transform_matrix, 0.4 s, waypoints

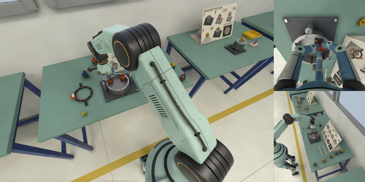R 591 204 101, 4 -2 -100, 89 -45 5, 9, tips 0 -9 145, 13 7 147, -12 7 147. Base. Camera 36 187 698, 53 -18 -83, -32 -95 0
matrix: 0.453 0.891 0.043 0.591 0.892 -0.452 -0.023 0.204 -0.001 0.049 -0.999 0.101; gripper: 0.009; thumb: 0.000 -0.009 0.145; index: 0.013 0.007 0.147; middle: -0.012 0.007 0.147
base: 0.000 0.000 0.000

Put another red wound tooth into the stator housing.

matrix: 0.452 0.891 0.045 0.590 0.892 -0.452 -0.022 0.204 0.000 0.050 -0.999 0.091; gripper: 0.000; thumb: 0.000 -0.004 0.142; index: -0.007 0.002 0.136; middle: 0.009 0.003 0.135
